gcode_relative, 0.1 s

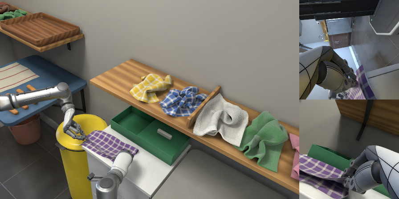R 638 -61 772, 56 39 -73, 74 15 65, 0, tips 18 46 134, 26 56 136, 7 52 134, -11 46 63. L 582 180 771, 34 -78 -53, 92 40 0, 0, tips 18 -46 134, 25 -58 136, 7 -54 134, -11 -45 63. Base. Camera 162 -571 1637, 62 51 -60, 67 -74 7

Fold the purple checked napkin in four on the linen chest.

T1 G91 G1 X0.0 Y0.0 Z0.0 A0.0 B0.0 C0.0 S21.8
T1 M100 (thumb) -0.9 -2.5 -0.7
T1 M100 (index) 0.5 7.8 0.6
T1 M100 (middle) -0.5 3.4 -1.8
T1 M100 (ring) 0.0 0.1 2.1
T2 G91 G1 X0.0 Y0.0 Z0.0 A0.0 B0.0 C0.0 S24.8
T2 M100 (thumb) -0.8 3.5 0.2
T2 M100 (index) 0.0 -2.9 0.7
T2 M100 (middle) -0.3 -3.2 0.1
T2 M100 (ring) 0.0 0.7 1.1
